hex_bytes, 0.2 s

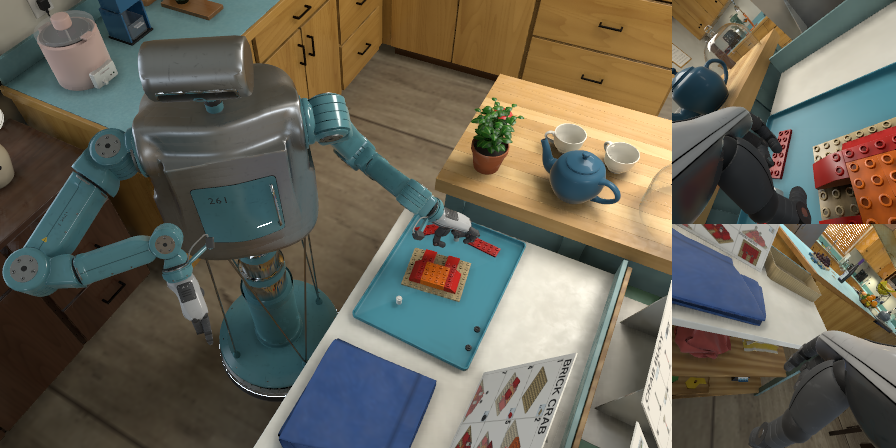R -367 1147 639, 0 100 0, 35 0 -94, 54, tips 15 0 124, 16 95 125, 6 43 74. L 252 1247 913, 8 100 -1, -100 8 -3, 30, tips 16 -13 113, 16 -74 108, 6 -44 74. Base. Camera 2130, -4 78 62, 100 6 0

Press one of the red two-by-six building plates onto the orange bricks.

8008008008008008006D68008008008008008008008008007B372E8377F07CC5A6CA08127A57FD808810802800800800800800800
